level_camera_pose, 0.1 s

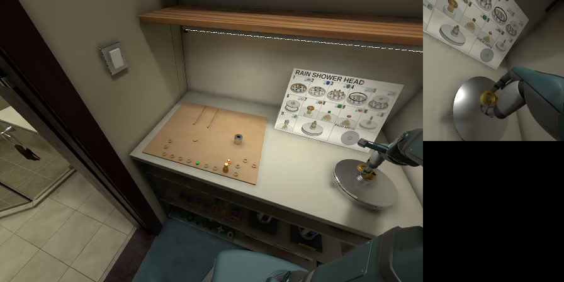R 542 475 336, -1 100 0, 73 1 68, 22, tips 15 22 124, 15 72 125, 6 44 63. Base. Camera 581, 0 72 70, 100 0 0
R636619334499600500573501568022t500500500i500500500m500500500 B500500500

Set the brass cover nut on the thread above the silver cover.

R644618333500600500576500565007t501516497i501485497
